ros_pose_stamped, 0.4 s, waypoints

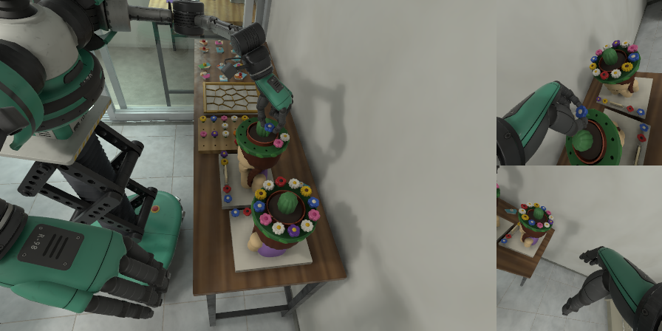R 368 -462 454, 0 0 -100, 100 0 0, 96, tips 15 -12 123, 21 106 124, 4 106 125, -13 107 122, -28 104 102. L 583 -22 337, -1 0 -100, -87 49 1, 11, tips 15 -29 124, 16 -66 125, 7 -45 62, -10 -42 56, -22 -42 50. Base. Camera 510 -557 814, 4 63 -77, 99 6 10
right_pose: {position: {x: 0.3676, y: -0.4623, z: 0.4535}, orientation: {x: -0.707, y: -0.707, z: 0.000, w: 0.001}}
right_gripper: {position: 0.0960}
right_thumb: {thumb_x: 0.0150, thumb_y: -0.0120, thumb_z: 0.1231}
right_index: {index_x: 0.0211, index_y: 0.1056, index_z: 0.1242}
right_middle: {middle_x: 0.0040, middle_y: 0.1063, middle_z: 0.1253}
right_ring: {ring_x: -0.0125, ring_y: 0.1067, ring_z: 0.1216}
right_little: {little_x: -0.0281, little_y: 0.1044, little_z: 0.1022}
left_pose: {position: {x: 0.5828, y: -0.0217, z: 0.3371}, orientation: {x: 0.507, y: -0.862, z: -0.002, w: 0.006}}
left_gripper: {position: 0.0109}
left_thumb: {thumb_x: 0.0149, thumb_y: -0.0293, thumb_z: 0.1240}
left_index: {index_x: 0.0156, index_y: -0.0657, index_z: 0.1254}
left_middle: {middle_x: 0.0068, middle_y: -0.0446, middle_z: 0.0624}
left_ring: {ring_x: -0.0105, ring_y: -0.0422, ring_z: 0.0559}
left_little: {little_x: -0.0220, little_y: -0.0420, little_z: 0.0505}
base: {forward: 0.0000, left: 0.0000, turn_left: 0.000}

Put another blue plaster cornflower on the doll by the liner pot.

right_pose: {position: {x: 0.3673, y: -0.4616, z: 0.4543}, orientation: {x: -0.707, y: -0.707, z: 0.000, w: 0.000}}
left_pose: {position: {x: 0.5884, y: -0.0285, z: 0.2972}, orientation: {x: 0.507, y: -0.862, z: 0.002, w: 0.003}}
left_gripper: {position: 0.0000}
left_thumb: {thumb_x: 0.0159, thumb_y: -0.0421, thumb_z: 0.1206}
left_index: {index_x: 0.0170, index_y: -0.0533, index_z: 0.1217}
left_middle: {middle_x: 0.0068, middle_y: -0.0446, middle_z: 0.0623}
left_ring: {ring_x: -0.0102, ring_y: -0.0420, ring_z: 0.0562}
left_little: {little_x: -0.0211, little_y: -0.0408, little_z: 0.0517}
base: {forward: 0.0000, left: -0.0002, turn_left: 0.000}
